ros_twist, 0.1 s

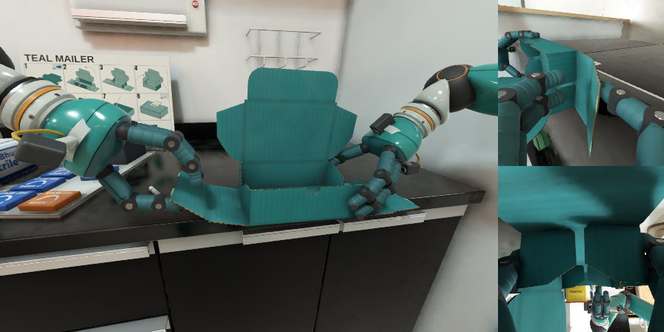R 508 -180 28, -7 73 -68, -100 -9 0, 108, tips 0 -63 146, 12 62 149, -12 63 147. L 441 68 64, 9 -79 -61, -8 61 -79, 31, tips 0 25 146, 12 -23 146, -12 -22 146. Base. Head -3 20. Camera 200 -5 181, 94 -5 -34, -6 -100 0

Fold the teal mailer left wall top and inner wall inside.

right_twist: {linear: {x: 0.000, y: 0.000, z: 0.000}, angular: {x: 0.00, y: 0.00, z: 0.00}}
right_gripper: {position: 0.093}
right_thumb: {thumb_x: 0.000, thumb_y: 0.000, thumb_z: 0.000}
right_index: {index_x: 0.000, index_y: 0.000, index_z: 0.000}
right_middle: {middle_x: 0.000, middle_y: 0.000, middle_z: 0.000}
left_twist: {linear: {x: 0.073, y: -0.066, z: 0.113}, angular: {x: 0.10, y: -0.01, z: 0.04}}
left_gripper: {position: 0.030}
left_thumb: {thumb_x: 0.000, thumb_y: 0.000, thumb_z: 0.000}
left_index: {index_x: 0.000, index_y: 0.000, index_z: 0.000}
left_middle: {middle_x: 0.000, middle_y: 0.000, middle_z: 0.000}
cmd_vel: {linear: {x: 0.000, y: 0.000}, angular: {z: 0.00}}
head: {pan: 0.00, tilt: 0.00}
